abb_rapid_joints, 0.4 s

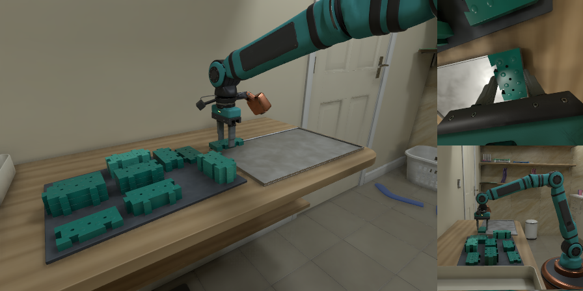R joints -5 15 94 0 71 98, 795 60 38, 0 0 -100, 100 -6 0, 55. Camera 177 508 316, 77 -52 -36, -57 -82 -2
MoveAbsJ [-4.7,15.2,93.8,-0.1,70.7,98.0], vmax, fine, tool0;
g_MoveTo 54.6;

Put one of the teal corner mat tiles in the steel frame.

MoveAbsJ [-4.8,15.4,94.6,-0.2,69.7,98.1], vmax, fine, tool0;
g_MoveTo 44.7;
